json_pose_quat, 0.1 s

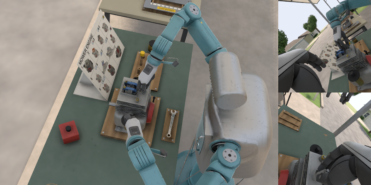R 456 -79 1029, 0 -1 -100, 53 85 -1, 3, tips 14 37 124, 21 56 125, 4 55 125. L 479 211 1128, 13 -32 -94, -35 87 -34, 82, tips 15 2 125, 21 -96 126, 4 -96 125. Base. Camera 459 779 2169, 1 -59 -81, -99 -14 9
{"right": {"position": [0.456, -0.079, 1.029], "rotation": [0.002, 0.273, 0.962, -0.005], "gripper": 0.003, "thumb": [0.014, 0.037, 0.124], "index": [0.021, 0.056, 0.125], "middle": [0.004, 0.055, 0.125]}, "left": {"position": [0.479, 0.211, 1.128], "rotation": [0.033, -0.186, 0.967, -0.171], "gripper": 0.082, "thumb": [0.015, 0.002, 0.125], "index": [0.021, -0.096, 0.126], "middle": [0.004, -0.096, 0.125]}, "base": [0.000, 0.000, 0.000]}

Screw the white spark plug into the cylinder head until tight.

{"right": {"position": [0.457, -0.078, 1.029], "rotation": [-0.001, 0.475, 0.880, -0.002], "gripper": 0.000, "thumb": [0.017, 0.049, 0.121], "index": [0.020, 0.050, 0.122], "middle": [0.005, 0.051, 0.123]}, "left": {"position": [0.479, 0.211, 1.127]}}
